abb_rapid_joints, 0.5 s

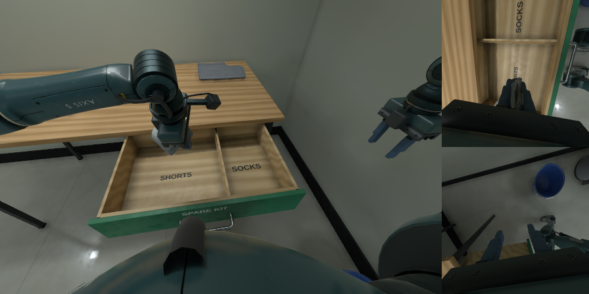R joints -6 116 -12 100 114 -69 -87, 365 -508 906, 0 0 -100, -100 -1 0, 51. L joints 92 25 -84 111 -103 90 -15, 443 32 931, 31 -8 -95, -93 17 -32, 14. Torso joints 310. Base. Head -9 46. Camera 109 -12 1239, 69 -11 -72, -15 -99 0
T_ROB_R: MoveAbsJ [-5.7,116.1,-12.5,100.0,114.2,-69.0,-86.5], vmax, fine, tool0;
T_ROB_R: g_MoveTo 50.7;
T_ROB_L: MoveAbsJ [92.1,25.5,-84.3,111.1,-103.4,89.6,-15.2], vmax, fine, tool0;
T_ROB_L: g_MoveTo 14.5;
Set_torso [310.0];
Set_base [0.0,0.0,0.0];
Set_head [-8.7,45.8];

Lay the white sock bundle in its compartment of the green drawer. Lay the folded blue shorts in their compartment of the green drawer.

T_ROB_L: MoveAbsJ [89.4,10.9,-89.6,101.1,-116.5,83.9,-11.8], vmax, fine, tool0;
T_ROB_L: g_MoveTo 8.4;
Set_head [-8.6,45.6];
